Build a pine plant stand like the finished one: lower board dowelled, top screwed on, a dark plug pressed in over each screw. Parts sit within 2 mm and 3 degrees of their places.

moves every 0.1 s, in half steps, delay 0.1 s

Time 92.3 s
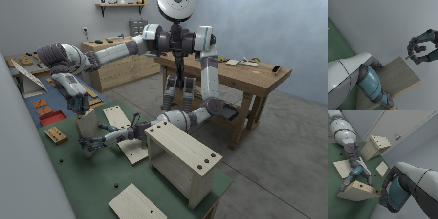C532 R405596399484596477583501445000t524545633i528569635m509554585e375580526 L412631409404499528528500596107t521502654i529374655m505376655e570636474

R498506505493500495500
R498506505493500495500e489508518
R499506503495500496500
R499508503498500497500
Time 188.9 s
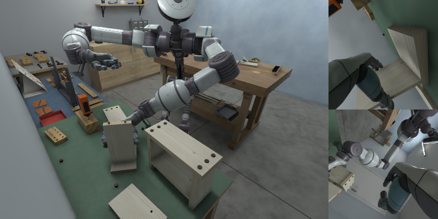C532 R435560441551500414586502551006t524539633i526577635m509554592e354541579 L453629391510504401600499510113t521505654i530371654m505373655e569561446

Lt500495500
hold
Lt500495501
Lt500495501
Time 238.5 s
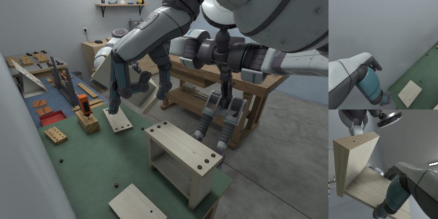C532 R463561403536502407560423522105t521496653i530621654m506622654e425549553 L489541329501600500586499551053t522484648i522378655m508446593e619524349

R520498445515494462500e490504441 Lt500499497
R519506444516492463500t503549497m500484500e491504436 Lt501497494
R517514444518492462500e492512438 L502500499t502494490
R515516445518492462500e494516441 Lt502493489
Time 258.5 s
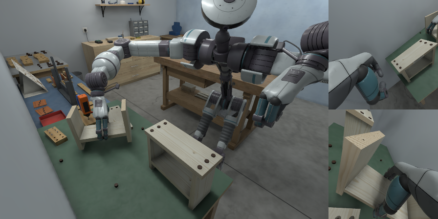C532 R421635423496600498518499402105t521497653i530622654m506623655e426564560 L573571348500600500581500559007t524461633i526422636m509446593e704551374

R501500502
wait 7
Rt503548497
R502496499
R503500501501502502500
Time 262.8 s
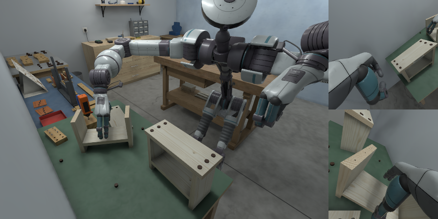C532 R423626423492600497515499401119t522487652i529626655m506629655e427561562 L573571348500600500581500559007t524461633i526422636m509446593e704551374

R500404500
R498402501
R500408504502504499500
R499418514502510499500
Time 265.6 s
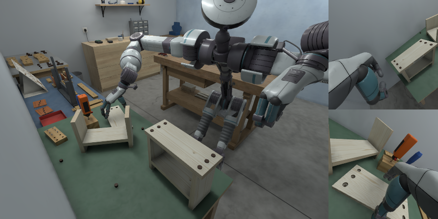C532 R422646478500600501414500450119t522487652i529626655m506629655e447562603 L573571348500600500581500559007t524461633i526422636m509446593e704552374

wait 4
R502500499
R501502497
hold
hold
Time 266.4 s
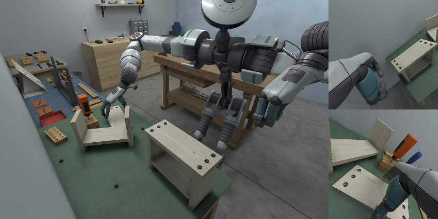C532 R422646478500600500414500450119t522487652i529626655m506629655e447562602 L573571348500600500581500559007t524461633i526422636m509446593e704552374

hold
hold
R500504500
R501510497497500499500
R501520497
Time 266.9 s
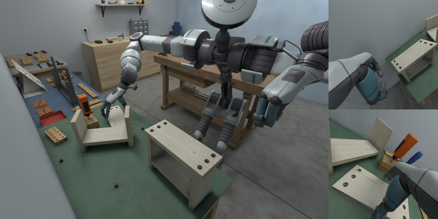C532 R422647477500600500414500450119t522487652i529626655m506629655e447562602 L573571348500600500581500559007t524461633i526422636m509446593e704552374

R501526497
R501528497
R502526499
R500518500
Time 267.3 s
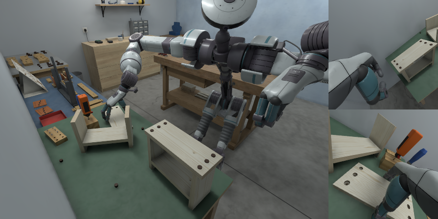C532 R422652477500600499414500450119t522487652i529627655m506629655e445563601 L573571348500600500581500559007t524461633i526422636m509446593e704552374

R500510500
Ri501502499
R501502502
hold
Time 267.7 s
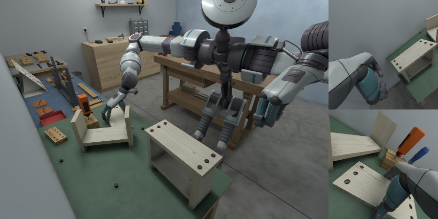C532 R422653477500600499414499450119t522487652i530627655m506629655e445563600 L573571348500600500581500559007t524461633i526422636m509446593e704552374

Ri500503499
Ri500504499
Ri500505498
Rt499505501i500501500m500499500
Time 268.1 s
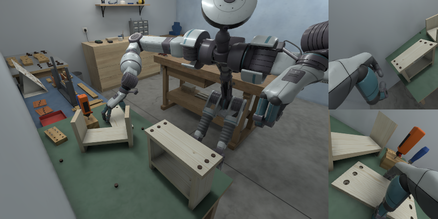C532 R422654477500600499414500450119t522487652i530629654m506629655e445563600 L573571348500600500581500559007t524461633i526422636m509446593e704552374

Rt499509501i500494501m500496500
Ri500492501
Rt500505500i500494500m500495500
Rt500499500i500501500m500495500
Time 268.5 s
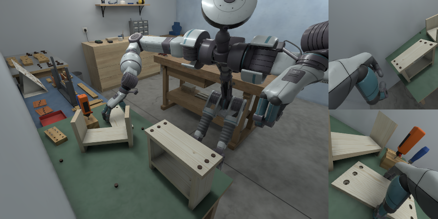C532 R422654477500600499414500450110t521494653i530623654m506625655e445563600 L573571348500600500581500559007t524461633i526422636m509446593e704552374

Rm500495500
Rt500509501i500493501m500499500
Rt500523502i500485502m500496500
Rt501533502i499479502m500492501
Rt501534501i499478502m500490500
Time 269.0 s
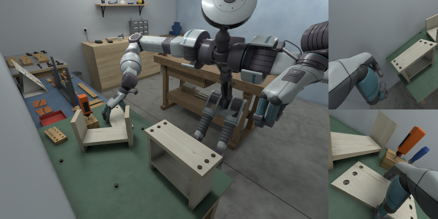C532 R422654477500600499414500450106t521496653i530622654m506623655e445563600 L573571348500600500581500559007t524461633i526422636m509446593e704552374

Ri499477502m500489500
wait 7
R500494500
R500488500
R500476500500498500500
R499462503
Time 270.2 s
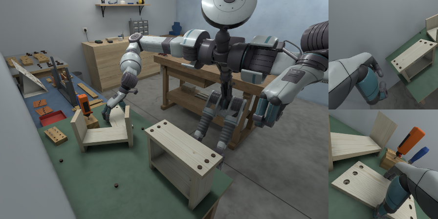C532 R422653477500600499414500449106t521496653i530622654m506623654e446562601 L573571348500600500581500559007t524461633i526422636m509446593e704552374

R498440508500492500500
R494422513500486500500
R490406519500476500500e543492552 Le502500499
R489398525500470500500e547496554
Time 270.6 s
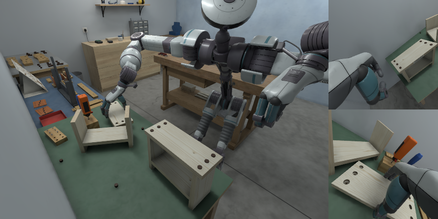C532 R421640479500600500418500443106t521496653i530622654m506623654e451560608 L573571348500600500581500559007t524461633i526422636m509446593e704552374

R487388521500466500500e543498547
R487384514499464498500
R487380501499462498500
R488382486502462499500
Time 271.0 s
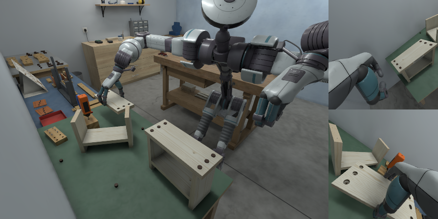C532 R418614482500600499436499423106t521496653i530622654m506623654e458560615 L573571349500600500581500559007t524461633i526422636m509446593e704551374

R490388466502462499500
R492396449502464499500
R495410427500464500500
R500426410500464500500
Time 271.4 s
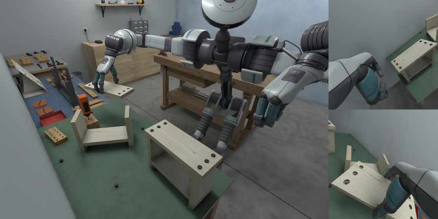C532 R417595475500600499456499410106t521496653i530622654m506623654e450558607 L573571348500600500581500559007t524461633i526422636m509446593e704551374

R504450397500464500500
R506468389499464498500
R511486386499462498500e437486393
R514500386500464500500e444482394
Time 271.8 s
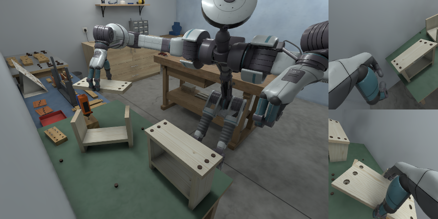C532 R417586454500600499480499402106t521496653i530622654m506623654e436556586 L573571348500600500581500559007t524461633i526422636m509446593e704551374

R517514392500466500500
R519522400498468501500
R518526414498472501500
R515528434498476501500
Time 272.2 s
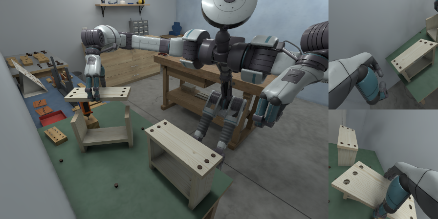C532 R420589432500600500505500400106t521496653i530622654m506623654e428554566 L573571348500600500581500559007t524461633i526422636m509446593e704551374

R510530457498484501500
R507530475498492501500
R505532488500496500500
R502532496
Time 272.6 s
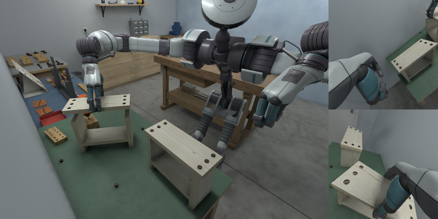C532 R422596423500600500515500401106t521496653i530622654m506623654e426556559 L573571348500600500581500559007t524461633i526422636m509446593e704551374

R500526500
R501516502
R501506502
R501502502
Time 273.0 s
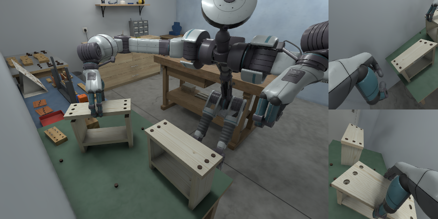C532 R422601423500600500515500401106t521496653i530622654m506623654e426558559 L573571348500600500581500559007t524461633i526422636m509446593e704551374

hold
hold
R500498500t500533501
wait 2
R502500499
R502502499498500501500e501492502
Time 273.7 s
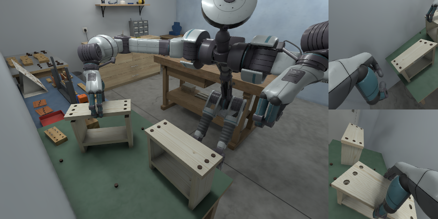C532 R422601423500600500515500401106t521496653i530622654m506623654e426558559 L573571348500600500581500559007t524461633i526422636m509446593e704551374

R503504498
R505504497498502501500
R506510499499502503500
R503508498
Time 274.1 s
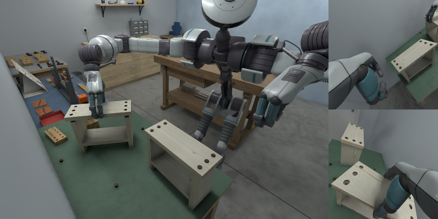C532 R423603423499600499514499401106t521496653i530622654m506623654e426557560 L573571348500600500581500559007t524461633i526422636m509446593e704551374

R502506499498500501500
R502504499
R500502500
R500500500
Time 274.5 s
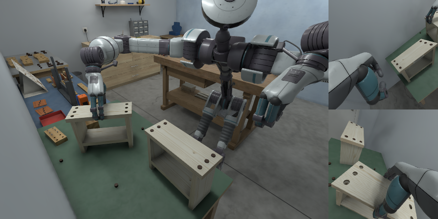C532 R423605423499600498514499401106t521496653i530622654m506623654e427558560 L573571348500600500581500559007t524461633i526422636m509446593e704551374

R500500500
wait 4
Rt500516502i500489502m500495501
Rt500499500i500499500m500499500
R500498500i500501500m500501500
R500496500
Rt500501500i500501500m500501500
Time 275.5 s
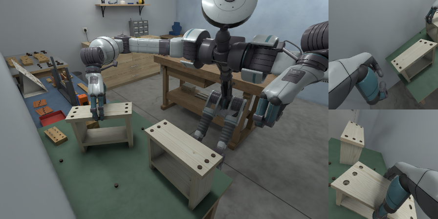C532 R423604423499600498514499401110t520493653i530624654m506624655e427558560 L573571348500600500581500559007t524461633i526422636m509446593e704551374

R500496500i500501500m500502500
Rt500496500i500502501m500505500
R500498500t501493499i500506499m500506500
Rt501494499m500504500
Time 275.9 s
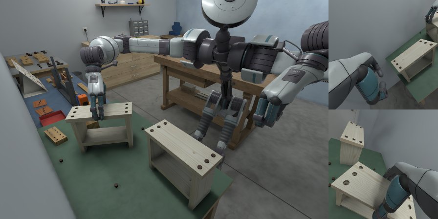C532 R423604423499600498514498401119t521489652i530627654m506629655e427558560 L573571348500600500581500559007t524461633i526422636m509446593e704551374

hold
hold
hold
R500494500t500502501i500494502m500498500
R500484500t500505502i500490502m500495500
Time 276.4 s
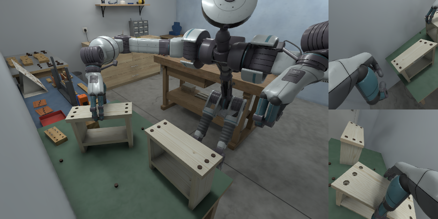C532 R423604423499600498514499401119t521486652i530629654m506630655e427558560 L573571348500600500581500559007t524461633i526422636m509446593e704551374

R500468500500502500500t500508502i500488501m500492500
R498454504500504500500t500510501i500489500m500490500
R490444510500512500500t500510500i500491499m500490500
R479438516500522500500t500510500i500491500m500489500
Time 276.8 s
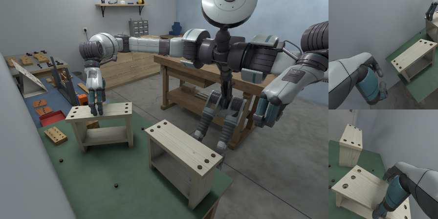C532 R423595423499600498511498401097t522498654i530613655m506618655e427556561 L573571348500600500581500559007t524461633i526422636m509446593e704551374

R469444527500532500500t500509500i500496500m500489500
R460454534500536500500t500509500i500496500m500495500 L500500500
R451464544502540499500t500503500i500497500m500495500e511486535
R448470546502540499500t500502500e511486535
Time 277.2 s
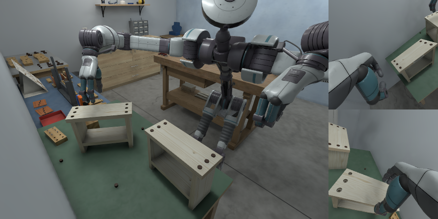C532 R413584431499600499482499402078t522508654i530606655m506608655e428553567 L573571348500600500581500559007t524461633i526422636m509446593e704551374

R446476547501540502500t500501500m500499500
R444480548501540502500t500511500i500493500m500497500
R443484549500540500500t500501500i500500499m500499500
R441490550500538500500t500504500i500498500m500497500
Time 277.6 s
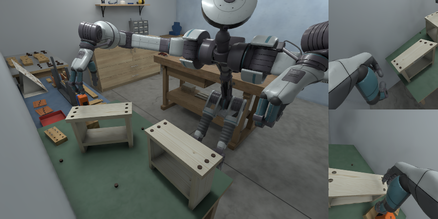C532 R404581440500600499459499409069t522514654i530602655m506605655e431552574 L573571348500600500581500559007t524461633i526422636m509446593e704551374

R443498549501538502500t500496500i500504500m500501500
R444502548501538502500m500501500
R450510542501536502500i500502500
R456518536501532502500
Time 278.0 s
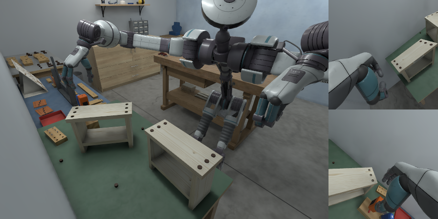C532 R392581450500600499436499423074t522511654i530606655m506606655e433553579 L573571348500600500581500559007t524461633i526422636m509446593e704551374

R468526525501526502500
R479534516500518500500
R491542508500512500500e502502508
R496544505500508500500e501500506
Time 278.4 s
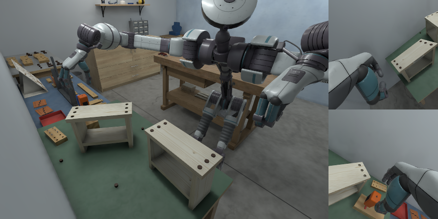C532 R387588454500600500426500433075t522510654i530606655m506606655e434555581 L573571348500600500581500559007t524461633i526422636m509446593e704551374

R498536501
R501528502
R500512500
R500506500
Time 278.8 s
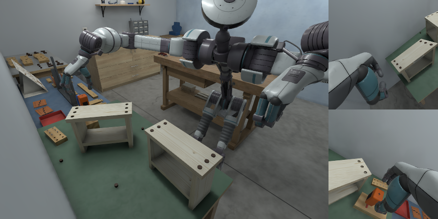C532 R387594454500600499425499434075t522510654i530606655m506606655e434555582 L573571348500600500581500559007t524461633i526422636m509446593e704551374

hold
hold
hold
R502506499t500502500i500497500m500496500
R502516499500498500500t500503500i500495500m500495500
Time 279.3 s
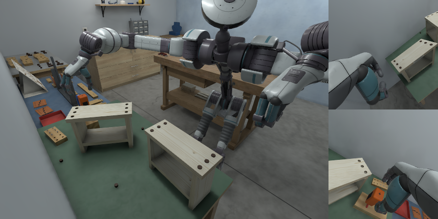C532 R387594454500600499425499434074t522511654i530605655m506605655e434555582 L573571348500600500581500559007t524461633i526422636m509446593e704551374

R504532500i500495500m500495500
R504546500500498500500t500503500i500496500m500497500
R503562498t500503500
R502570499
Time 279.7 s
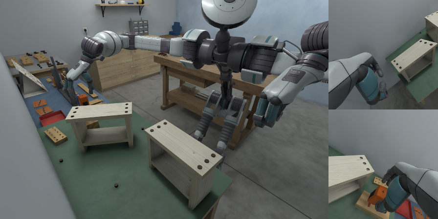C532 R388603454500600500425499433065t522514654i530599655m506600655e435557583 L573571348500600500581500559007t524461633i526422636m509446593e704551374

R500570500i500498500m500498500
R500560500t500510499i500492499m500495499
R500546500t500501500i500501500m500500499
R500528500i500503500m500502500
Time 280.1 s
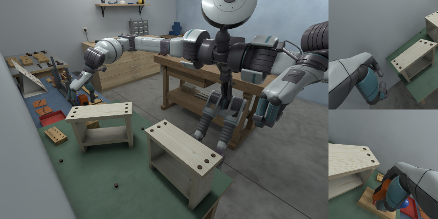C532 R388615454500600500426500433055t522520653i530595654m506597654e435559583 L573571348500600500581500559007t524461633i526422636m509446593e704551374

R500514500
hold
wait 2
Rt500504499i500497500m500497500
Rt500505499i500495500m500495500
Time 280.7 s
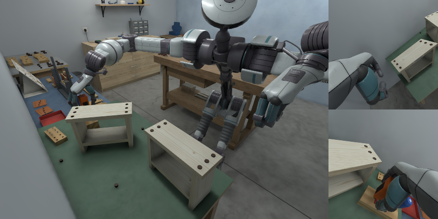C532 R388617454500600500425499433062t522517654i530599654m506599654e435560583 L573571348500600500581500559007t524461633i526422636m509446593e704551374

Rt500505500i500495500m500495500
Rt500504500i500495500m500495500
Rt500504500i500495500m500495500
Rt499504500i500495500m500495500
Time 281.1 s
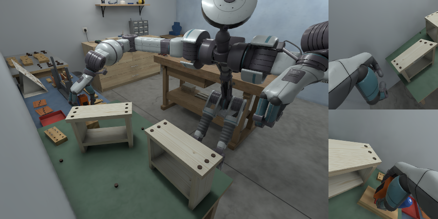C532 R388617454500600500425499433049t522523653i530592654m506593654e435560583 L573571348500600500581500559007t524461633i526422636m509446593e704551374

Ri500496500m500495500
Rt500504500i500501500m500499500
Rt500504500i500502500m500501500
Rt500504500
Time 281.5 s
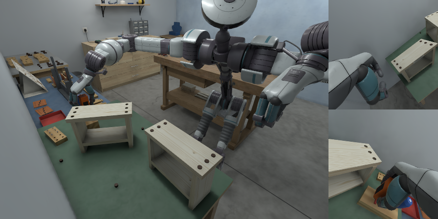C532 R388617454500600500425499433042t521528653i530591655m506589654e435560583 L573571348500600500581500559007t524461633i526422636m509446593e704551374

Rt500504500
Rt500501500i500499500
Rt501508498i500494499m500496499
Rt501516496i500488498m500493498
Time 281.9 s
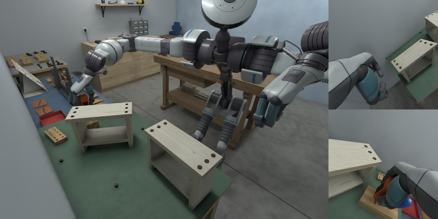C532 R388617454500600500426499433038t522531653i530589654m506589654e435560583 L573571348500600500581500559007t524461633i526422636m509446593e704551374

Rt502522494i500485497m500491498
hold
Rt501522494m500491498
hold
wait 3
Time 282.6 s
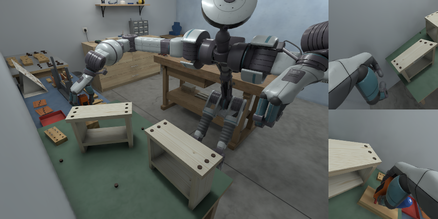C532 R388617454499600499425499433036t522532653i530588654m506588654e435560583 L573571348500600500581500559007t524461633i526422636m509446593e704551374

hold
hold
hold
hold
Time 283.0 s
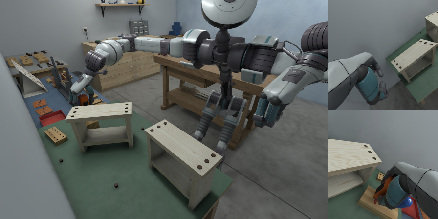C532 R388617454499600499425499433036t521532653i530588654m506588654e435560583 L573571348500600500581500559007t524461633i526422636m509446593e704551374

R500496500
R500490500
R500474500
R502458499
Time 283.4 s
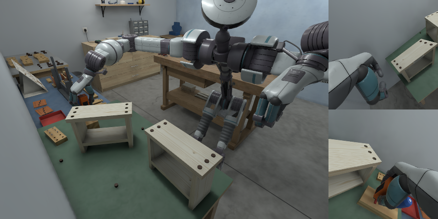C532 R388616454500600500425499433036t521532653i530588654m506588655e435560583 L573571348500600500581500559007t524461633i526422636m509446593e704551374

R502442499
R502432499e498484501
R500428500e498482497
R501426497e497482495
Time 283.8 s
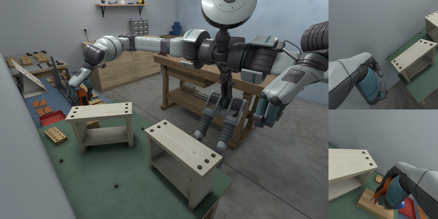C532 R388605454500600499425499433036t521532653i530588654m506588655e435557583 L573571348500600500581500559007t524461633i526422636m509446593e704551374

R502420487
R504410475
R508404461
R508400449
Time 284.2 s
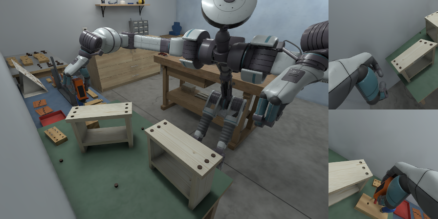C532 R388588451500600499425499433036t521532653i530588654m506588655e432553577 L573571348500600500581500559007t524461633i526422636m509446593e704551374

R511398439
R510400432e477462423
R511404427503500501500e478454413
R514410423e482456411
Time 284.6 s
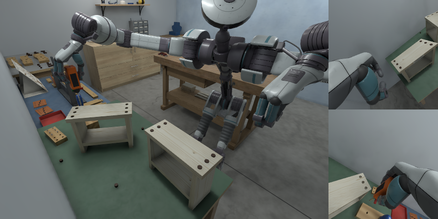C532 R390566436500600500425500433036t521532653i530588654m506588655e428546562 L573571348500600500581500559007t524461633i526422636m509446593e704551374

R515422420e486456411
R514438423
R512466436
R510498453
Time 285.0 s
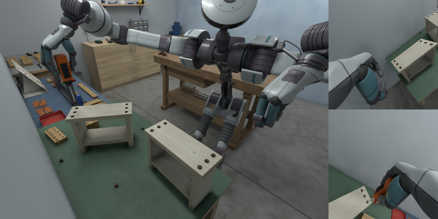C532 R393553421500600501425500433036t521532653i530588654m506588655e425539545 L573571348500600500581500559007t524461633i526422636m509446593e704551374

R504526475
R501536490
R500534500
R500522500
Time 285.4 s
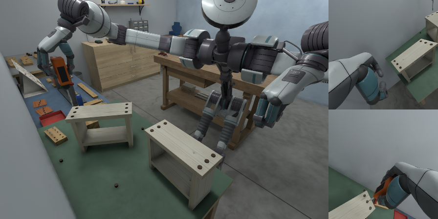C532 R394559417500600501425500433036t521532653i530588654m506588655e425541543 L573571348500600500581500559007t524461633i526422636m509446593e704551374

hold
R502502499
hold
R501498502
